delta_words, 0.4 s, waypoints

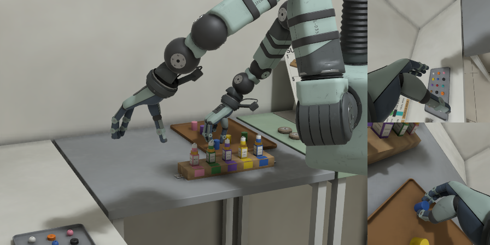R 105 614 1845, 1 100 1, -94 1 -35, 17, tips 12 23 105, 20 53 105, 6 52 106, -8 34 55. L -86 391 1210, 0 100 0, 92 0 -38, 81, tips 13 10 103, 18 -89 104, 3 -89 105, -11 -90 102. Base. Camera 1444, 0 29 96, 100 0 0

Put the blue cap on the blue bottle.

R up 21 close 17t502519494i499493498m499492497r500500498 L right 0 tipaway 0 B500500500
